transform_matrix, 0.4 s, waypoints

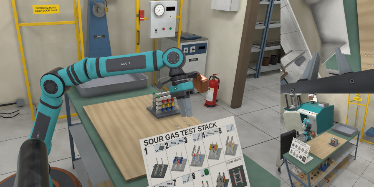R 868 83 283, 35 -28 -89, -65 61 -45, 34. Base. Camera 1065 -829 758, -37 84 -39, 92 40 1
matrix: -0.672 -0.650 0.354 0.868 -0.740 0.610 -0.285 0.083 -0.030 -0.453 -0.891 0.283; gripper: 0.034
base: 0.000 0.000 0.000

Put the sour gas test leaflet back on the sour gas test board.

matrix: -0.659 -0.654 0.372 0.891 -0.752 0.573 -0.325 0.030 -0.001 -0.494 -0.869 0.287
